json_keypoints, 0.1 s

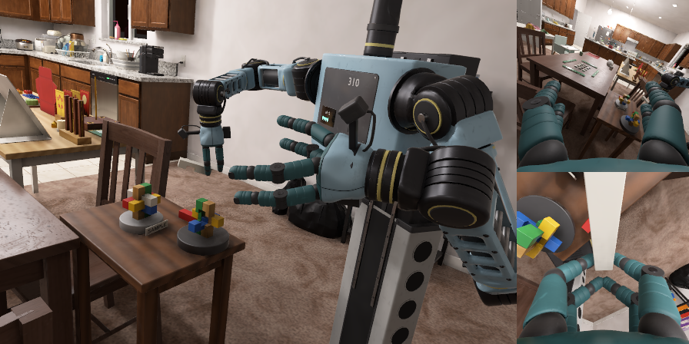R 308 -309 922, -15 -8 -99, -19 -98 10, 17, tips 18 -15 130, 19 17 131, -19 5 126, -19 -5 127. L 406 268 1125, 65 -76 -7, -69 -63 36, 112, tips 19 66 131, 19 -66 131, -19 -66 131, -19 66 131. Base. Camera 602 697 1251, -38 -88 -30, -92 36 11
{"right": {"points": [326.3, -300.0, 1039.9, 311.3, -291.3, 919.8, 304.3, -327.0, 923.6], "thumb": [18.3, -15.5, 130.1], "index": [18.6, 17.3, 131.0], "middle": [-18.6, 4.8, 126.4], "ring": [-18.6, -5.4, 126.6]}, "left": {"points": [328.6, 358.5, 1133.9, 360.7, 226.3, 1148.9, 452.0, 308.7, 1101.9], "thumb": [18.6, 66.1, 131.0], "index": [18.6, -66.2, 131.0], "middle": [-18.6, -66.2, 131.0], "ring": [-18.6, 66.2, 131.0]}, "base": [0.0, 0.0, 0.000]}

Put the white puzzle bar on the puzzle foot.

{"right": {"points": [279.2, -272.1, 1012.6, 244.6, -279.3, 897.4, 250.6, -300.2, 899.0], "thumb": [18.4, 7.9, 119.3], "index": [18.6, -18.2, 110.0], "middle": [-18.6, -15.3, 113.6], "ring": [-18.6, 15.0, 113.7]}, "left": {"points": [328.4, 358.6, 1133.8, 360.6, 226.4, 1148.8, 451.9, 308.9, 1101.9]}, "base": [0.1, -0.2, 0.000]}
